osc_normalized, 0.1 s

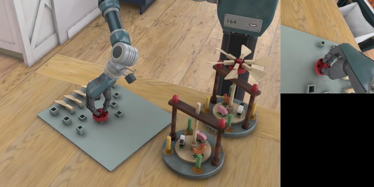R 515 -364 54, 0 1 -100, 72 -69 0, 10, tips 15 34 125, 24 59 125, 6 58 126, -10 40 66, -22 39 60. Base. Camera 1322 144 869, -72 -32 -62, -40 92 0

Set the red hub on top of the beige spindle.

[0.002, 0.000, 0.006, 0.000, 0.000, 0.000, 0.80, 0.000, 0.000, 0.000, 0.000, -0.007, 0.003, 0.000, 0.000, 0.000, 0.000, 0.000, 0.000, 0.000, 0.000, 0.000, 0.000, 0.000, 0.000]
